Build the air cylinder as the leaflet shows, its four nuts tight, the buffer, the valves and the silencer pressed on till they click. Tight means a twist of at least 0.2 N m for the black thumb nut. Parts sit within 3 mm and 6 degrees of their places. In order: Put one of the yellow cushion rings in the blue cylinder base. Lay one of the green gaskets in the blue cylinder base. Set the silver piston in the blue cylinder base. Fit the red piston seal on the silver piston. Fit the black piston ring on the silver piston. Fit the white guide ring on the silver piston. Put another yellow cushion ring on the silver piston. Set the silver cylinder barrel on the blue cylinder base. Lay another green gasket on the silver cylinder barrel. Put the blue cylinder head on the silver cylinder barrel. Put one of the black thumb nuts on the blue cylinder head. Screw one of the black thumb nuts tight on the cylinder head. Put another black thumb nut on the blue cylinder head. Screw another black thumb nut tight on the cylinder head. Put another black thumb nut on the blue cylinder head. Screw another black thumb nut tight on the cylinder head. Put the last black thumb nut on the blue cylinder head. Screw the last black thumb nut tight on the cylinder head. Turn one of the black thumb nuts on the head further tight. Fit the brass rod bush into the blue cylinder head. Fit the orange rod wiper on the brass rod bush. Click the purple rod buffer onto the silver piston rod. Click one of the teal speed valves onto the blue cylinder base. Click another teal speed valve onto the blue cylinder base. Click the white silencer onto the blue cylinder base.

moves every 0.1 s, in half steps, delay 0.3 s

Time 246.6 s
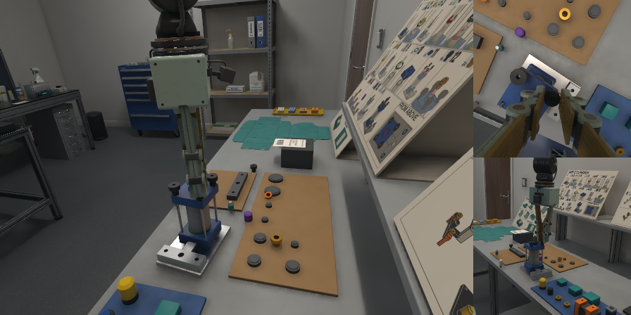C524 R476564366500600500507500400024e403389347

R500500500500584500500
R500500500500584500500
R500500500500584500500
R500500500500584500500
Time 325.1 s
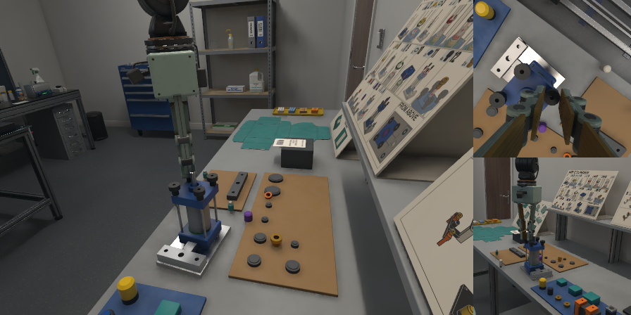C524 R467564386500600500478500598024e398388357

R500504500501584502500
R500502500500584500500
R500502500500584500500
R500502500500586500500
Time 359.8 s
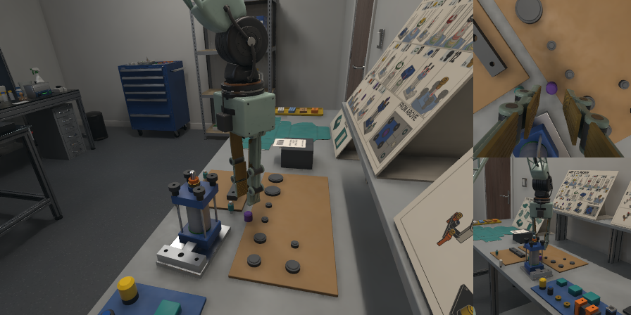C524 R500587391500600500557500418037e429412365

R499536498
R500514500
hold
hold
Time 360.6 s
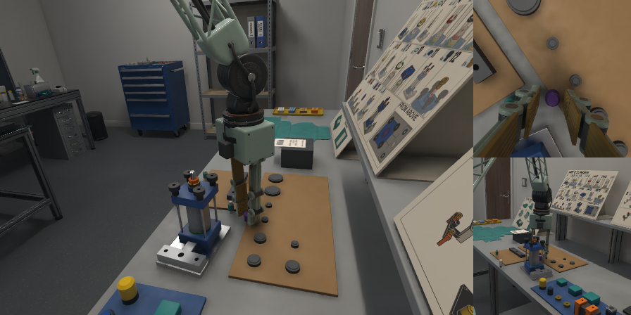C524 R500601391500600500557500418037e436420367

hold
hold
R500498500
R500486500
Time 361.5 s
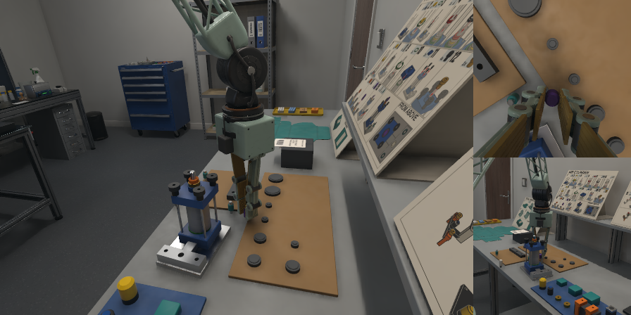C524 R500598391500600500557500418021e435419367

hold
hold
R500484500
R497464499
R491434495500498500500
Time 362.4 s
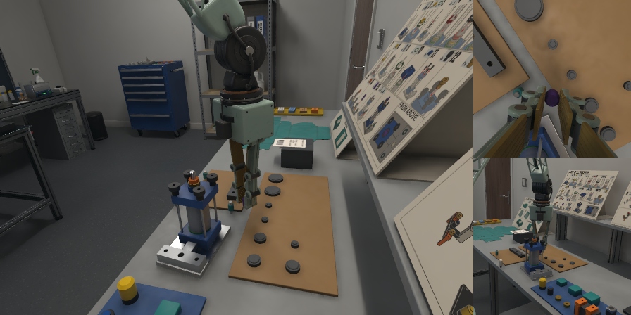C524 R500588390500600500558500418021e429412364

R472402486
R470414487499498503500
R467430484497498503500
R452460476498496505500
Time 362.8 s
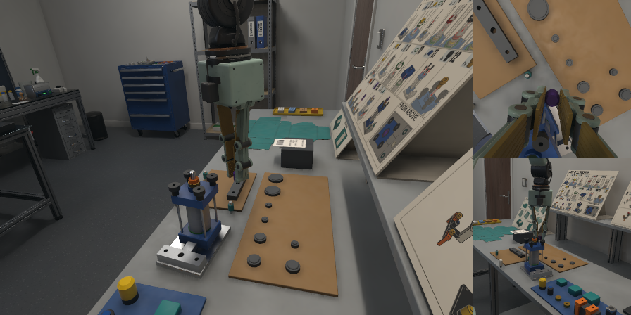C524 R494567388501600501560500420021e415399359

R434482466
R425502461499498503500
R430506466499498503500
R446508474499498503500
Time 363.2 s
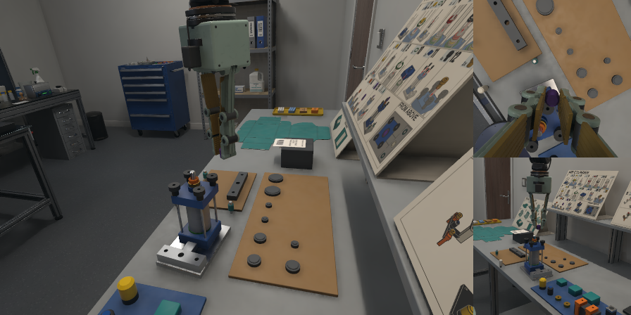C524 R487552384501600500561500421021e402390354

R466506483
R486504493
hold
hold
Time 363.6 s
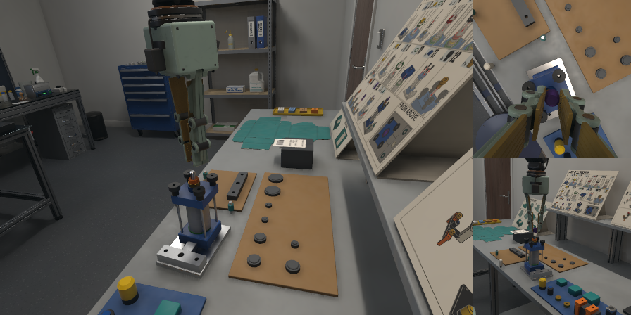C524 R473553377501600501562500422021e393385350

hold
hold
R499510498
R499518498
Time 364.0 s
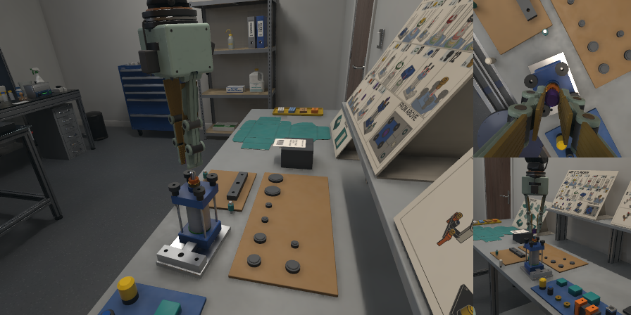C524 R471554376500600500562500422021e393384350

R501526497
R500524500
R500524500
R500520500
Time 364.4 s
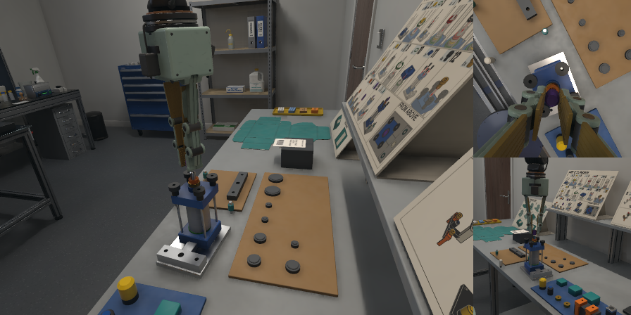C524 R471556376500600500562500422021e394385350

R500514500
hold
hold
R499506498
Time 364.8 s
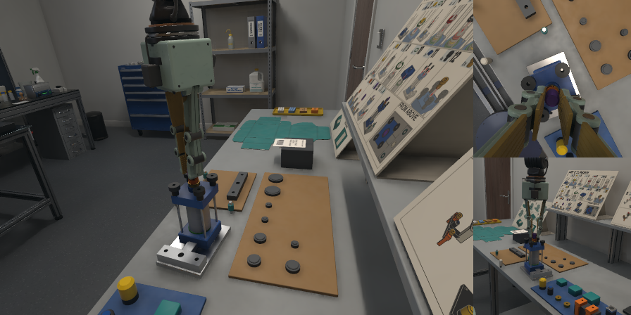C524 R471559376500600500562500422021e397386351

R499502498500500500514
R500500500500500500509
hold
hold
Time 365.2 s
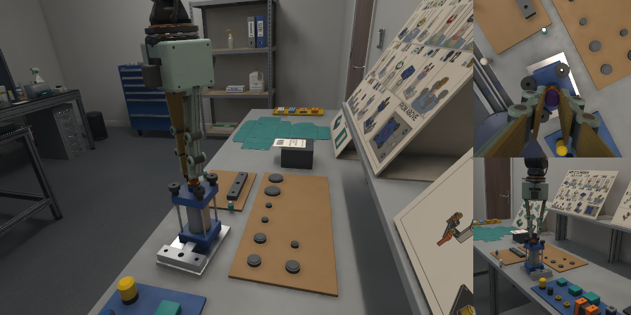C524 R471559376500600500562500422021e397387351

hold
hold
hold
hold
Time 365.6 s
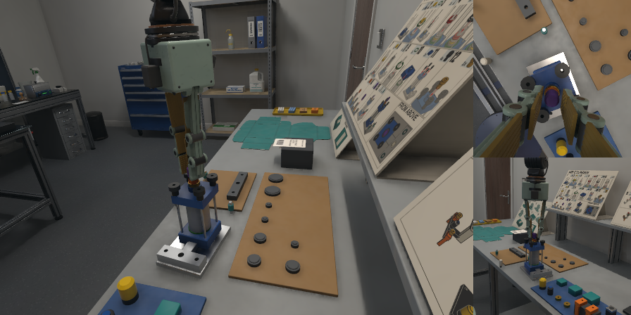C524 R471559376500600500562500422030e397387351

R500482500
R500464500
R501446502500492500500
R505448506500484500500
R514472522500476500500
R523504536498472501500
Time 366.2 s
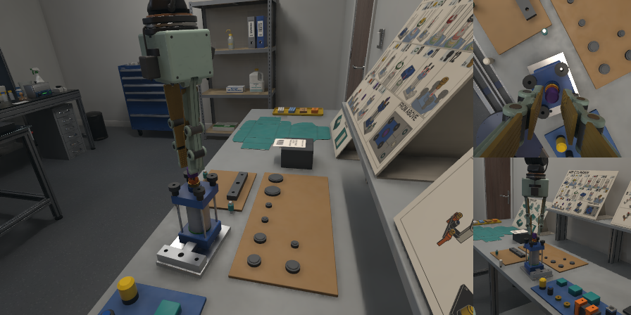C524 R471554376500600500563500422030e394385350

R540538554498466501500
R545556565500462500500
R549568570500460500500
R547574566502458499500
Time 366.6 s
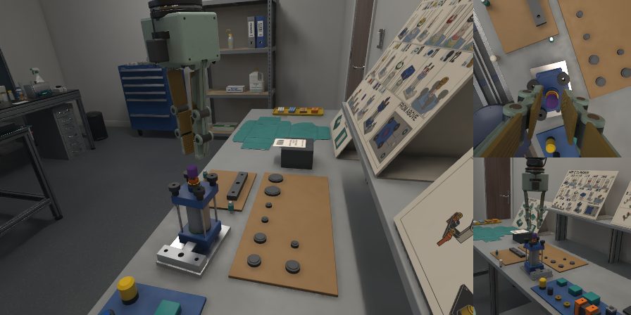C524 R475551381500600500575500434030e392384351

R542582558502456499500
R532590547503454497500
R522592534503458497500
R513584518503464497500
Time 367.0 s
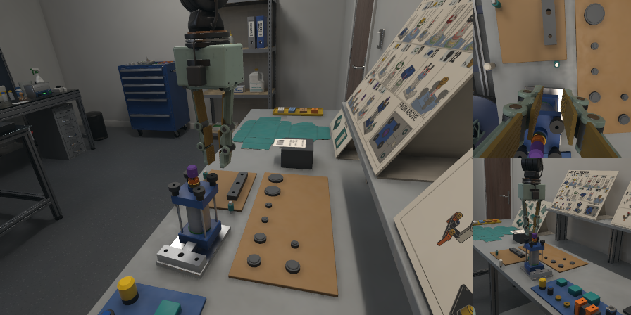C524 R484565395499600499591501459030e407395362

R508562507505476496500
R502540504505484496500
R500518500
hold
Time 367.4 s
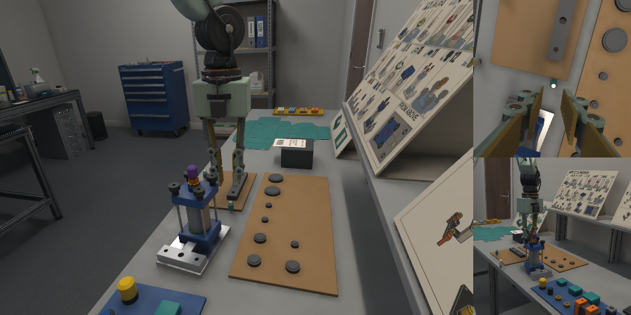C524 R488581401498600498599501484030e420406370

hold
R500500500500500500500
hold
hold
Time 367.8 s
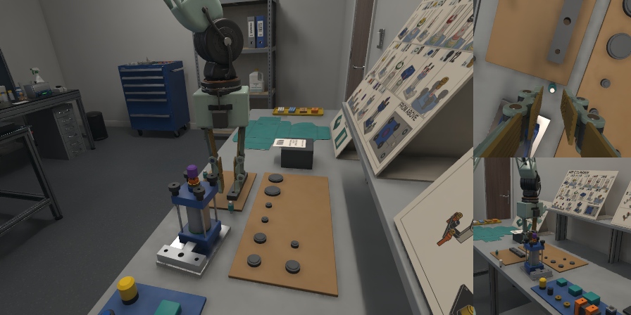C524 R489586401500600500600500491030e422409371

R500516500
R501536502
R501558502
R500564500
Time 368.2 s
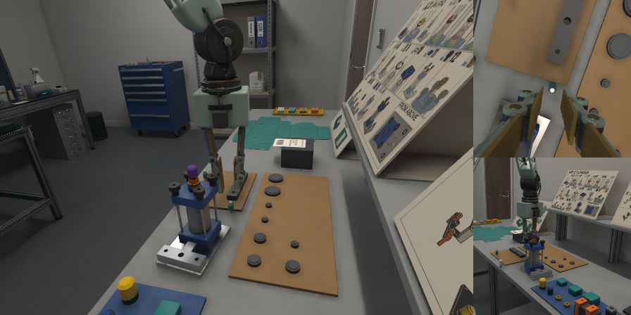C524 R489586401500600500600500491030e422409371

R500554500
R500536500
R498514501
R500504500
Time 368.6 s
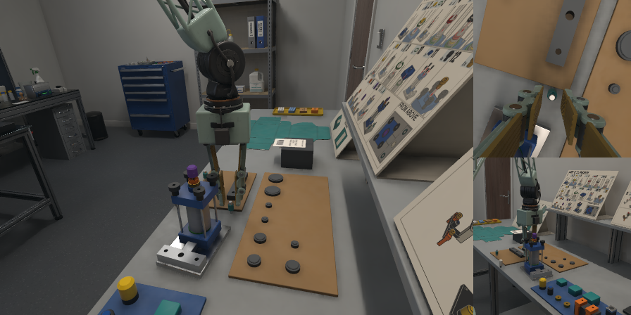C524 R489598401499600500600501491030e428415373

hold
R500498500500500500478
R500500500
hold
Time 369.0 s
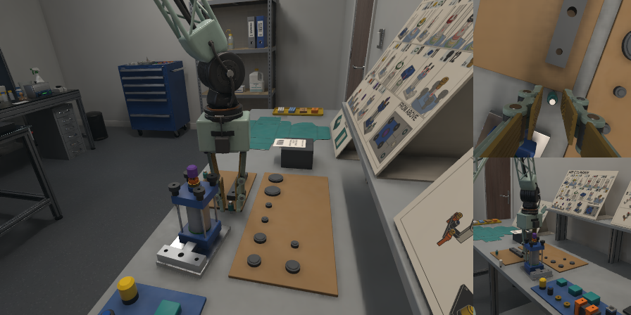C524 R489601401500600500600500491030e430417375

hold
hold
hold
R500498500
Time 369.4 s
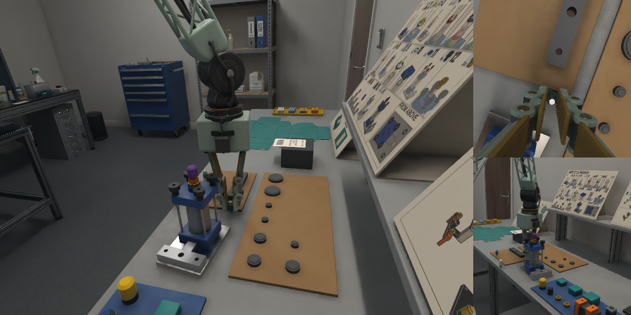C524 R489601401500600500600500491016e430417375

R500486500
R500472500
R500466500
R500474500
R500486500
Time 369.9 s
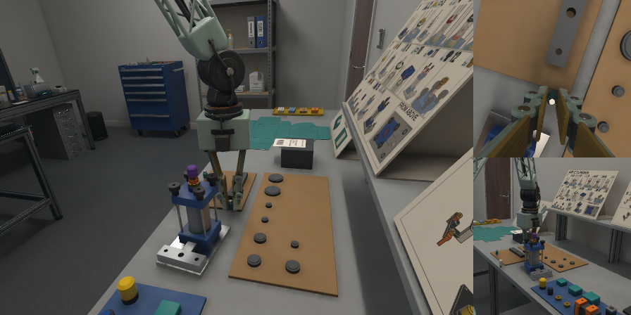C524 R489600401500600500600500491015e430417374

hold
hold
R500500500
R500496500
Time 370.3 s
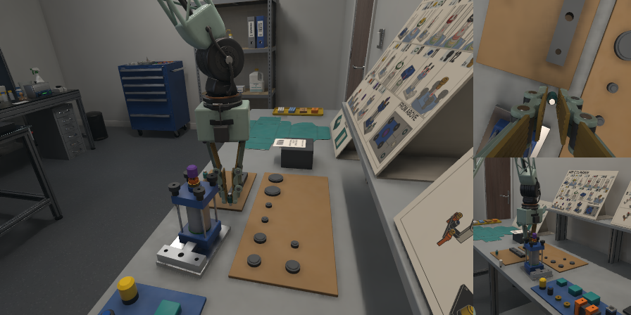C524 R489594401500600500600500491015e427413373

R500482500
R500462500
R501432493
R508410483500498500500
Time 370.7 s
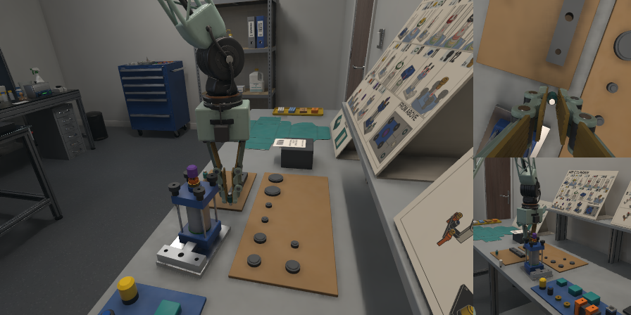C524 R489594401500600500600500491015e427413373

R515404460500490500500
R524414441499482503500
R526424427499478503500
R524426421499476503500
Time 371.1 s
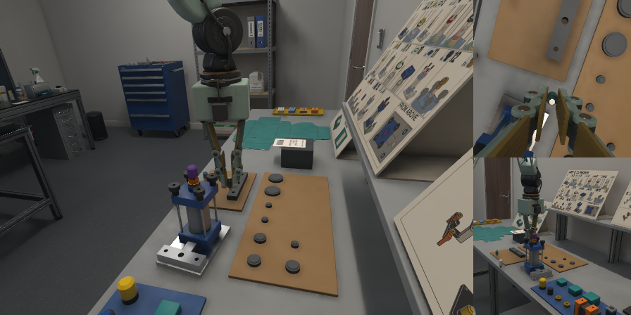C524 R490579399501600500600499493015e420406369

R507430418498476501500
R488436415498476501500
R462446416496476500500
R445454417496476500500
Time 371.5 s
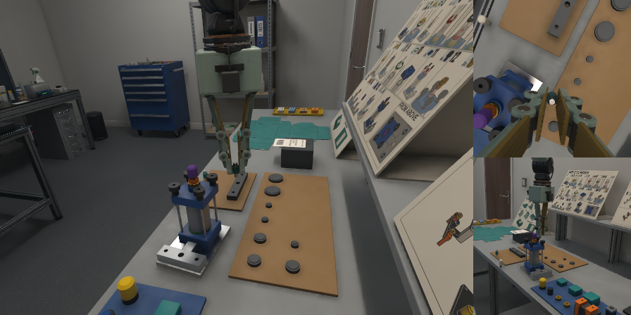C524 R494564386500600501600500507015e414398357

R432462421496476502500
R429466425497478503500
R436478435497480503500
R448494447495482504500
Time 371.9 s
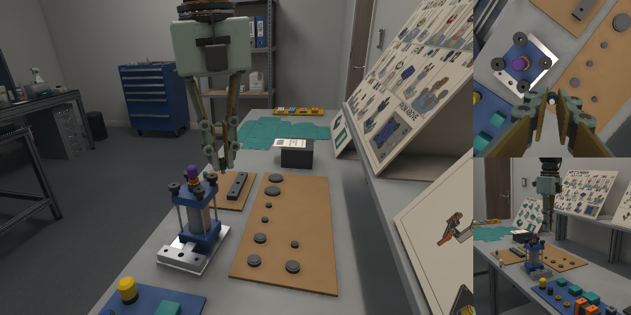C524 R488553369501600501597498524015e402389346

R464526464495488504500
R479558479
R491590491
R497604497
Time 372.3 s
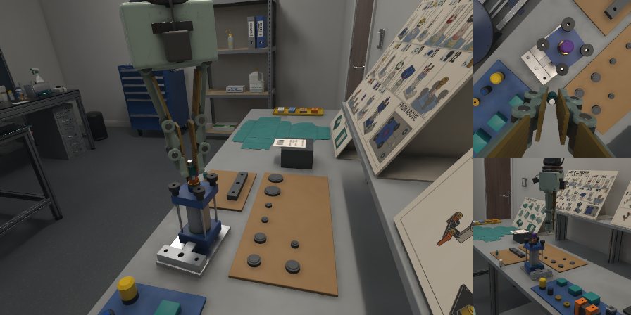C524 R474548354501600501592498539015e390381338

R500610500
R500608500
R500600500
R500588500
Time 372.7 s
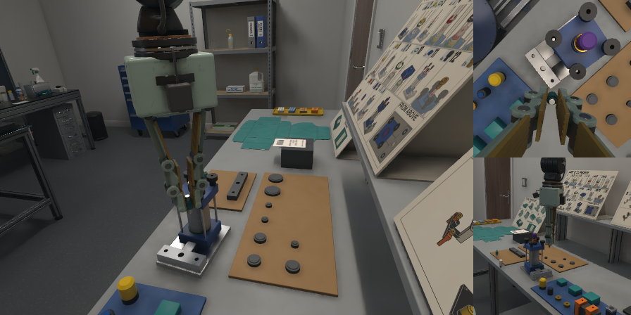C524 R473567353499600500592501540015e401387340

R498562501
R498538501
R498516501
hold
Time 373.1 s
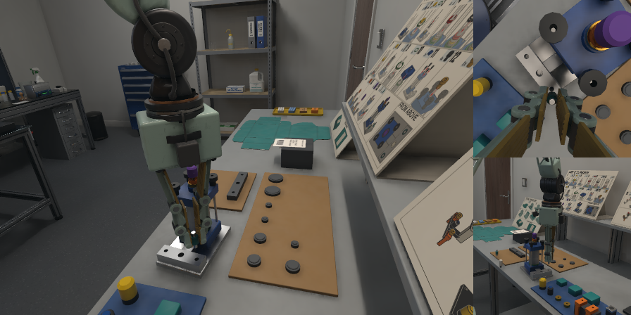C524 R473585353499600500592501540015e416397343

hold
hold
R499510498
R497520499
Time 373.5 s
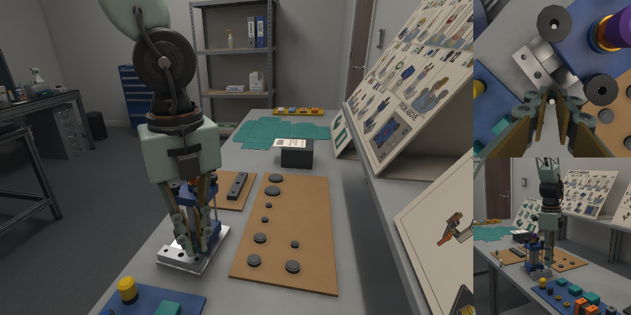C524 R473590353500600500592500540015e420400343

R499528498
R500528500
R500526500
R500526500
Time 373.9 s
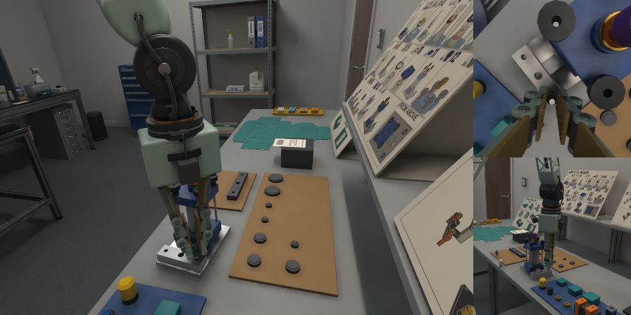C524 R472593353500600500592500540015e422401343

R500520500
hold
hold
R500510500
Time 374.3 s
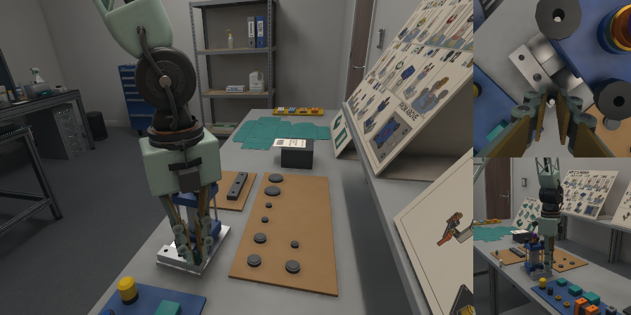C524 R472596353500600500592500540015e425404344

R500506500
R500502500
R500498500
hold
R500496500
hold
hold
R500498500
R500500500500500500514
R500500500500500500509
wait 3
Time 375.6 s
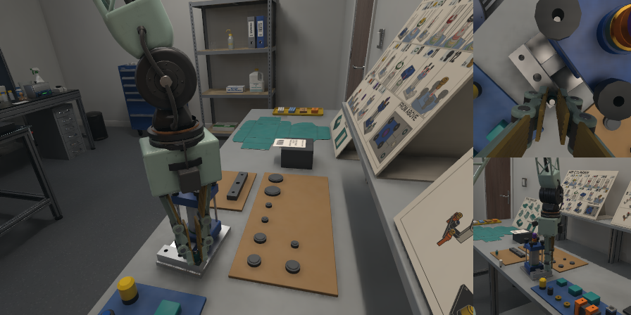C524 R472596353500600500592500540015e424404344

hold
R500480500
R500458500
R499432498
R500420500
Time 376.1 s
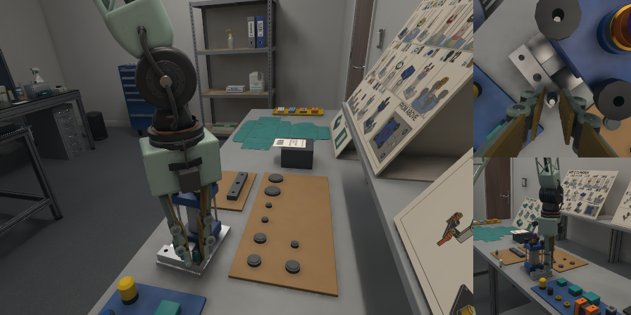C524 R472596353500600500592500540024e424404344

R500402500
R498388501501500502507
R500384500
R500384500
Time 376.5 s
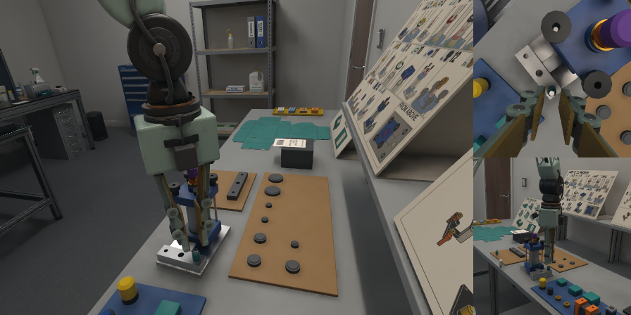C524 R473584352501600500592499540024e415396342

R499390503
R499400507499498503500
R499430527499492503500
R499464551499484503500
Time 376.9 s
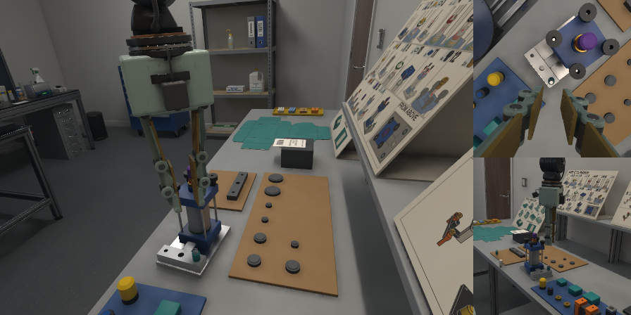C524 R472560353501600500592499540031e397385339

R497496580499476503500
R496514603499468503500
R494526614501466502500
R493528615503464501500
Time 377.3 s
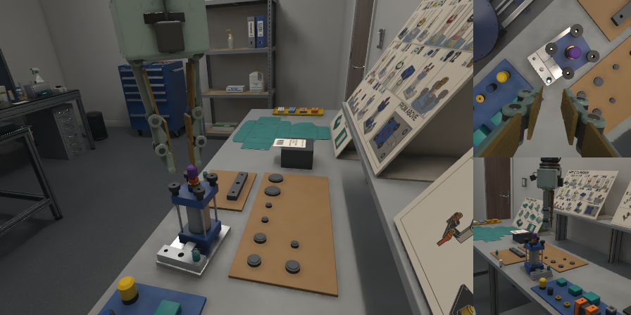C524 R472545358501600500589499545031e386380339

R493526615504464500500
R495526616504464500500
R495528616504466500500
R494528614504466500500
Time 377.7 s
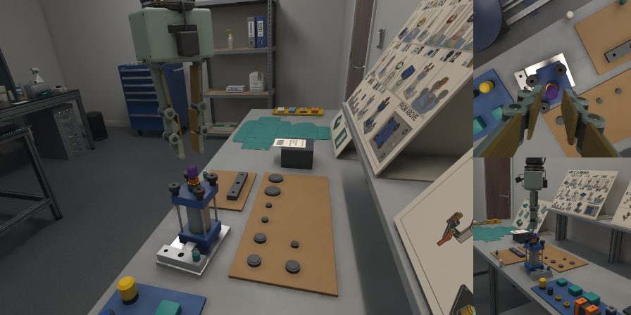C524 R471548377500600498579501562031e390383351

R494536613504464500500
R495544610504464500500
R495556605504464500500
R495564601504464500500
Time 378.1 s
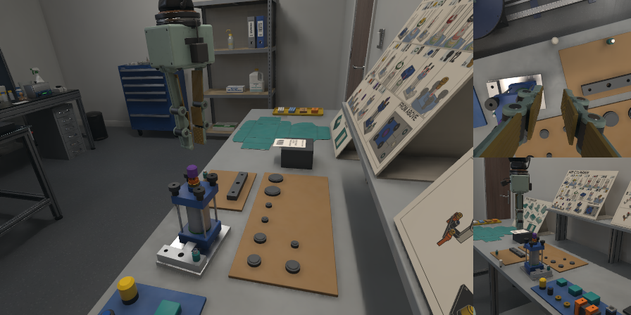C524 R469553401500600498560502580031e394388364

R494572595506464499500
R496574589506466499500
R498572582506466499500
R499568571504470498500
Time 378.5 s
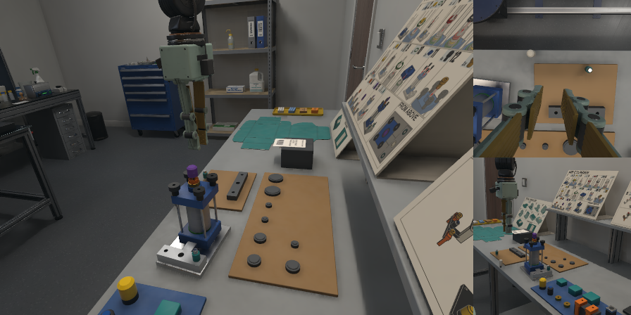C524 R468564425500600497535503594031e400396380

R498554545504482498500
R498540521
R500520504
R500508500
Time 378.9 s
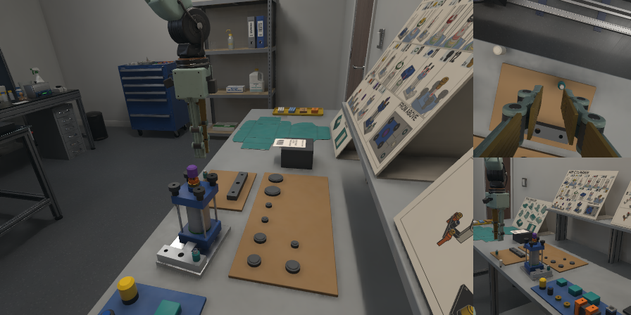C524 R467579442499600498512502599031e406407394

hold
hold
R500518500
R500538500
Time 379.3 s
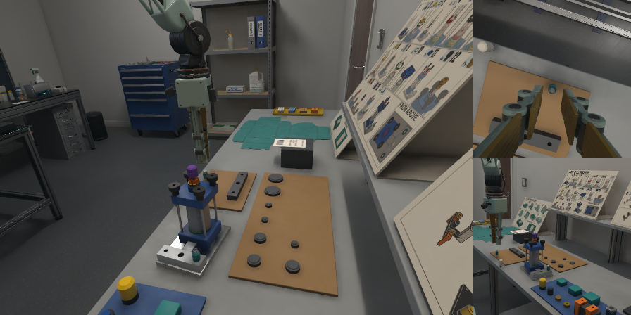C524 R467584445500600499509501600031e408410397

R502560499
R502564499
R500554500
R498536501
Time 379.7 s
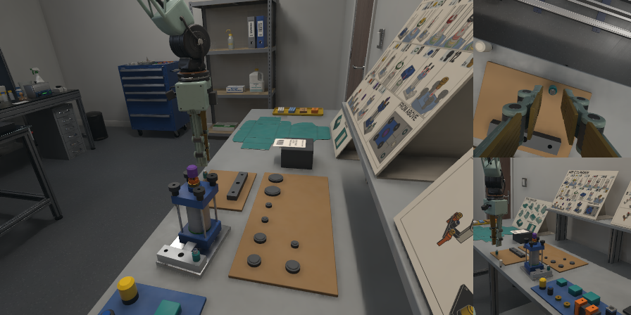C524 R467588445500600500509500600031e409412398

hold
R500504500
hold
R500500500500500500477
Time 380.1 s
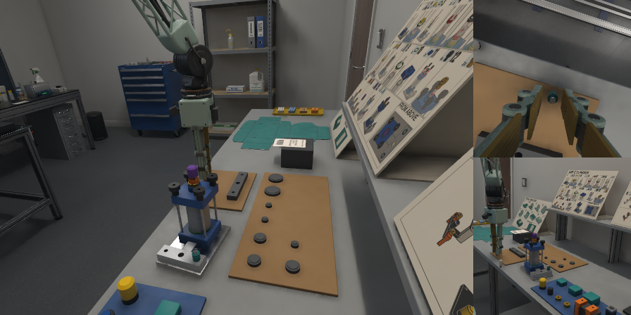C524 R467598445500600499509501600031e414418402

hold
hold
hold
hold
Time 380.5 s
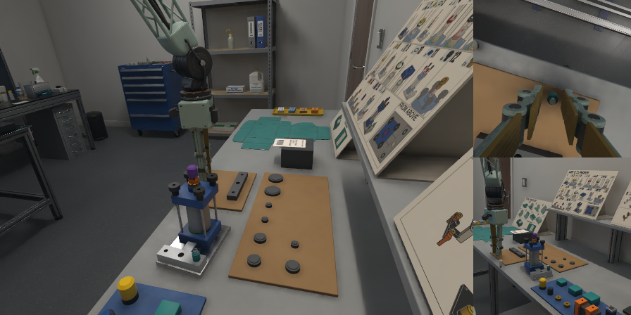C524 R467599445500600500509500600031e414418402

hold
R500498500
R500486500
R500472500
R500466500
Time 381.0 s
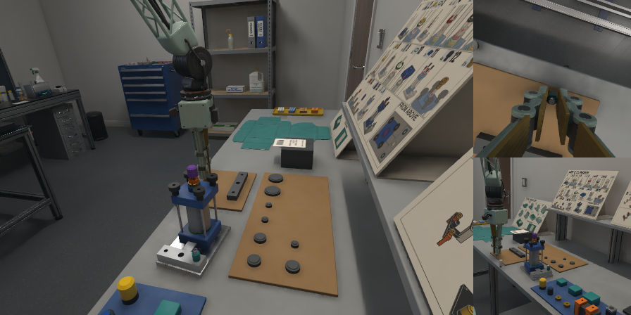C524 R467599445500600500509500600015e414418402

R500474500
R500486500
hold
hold
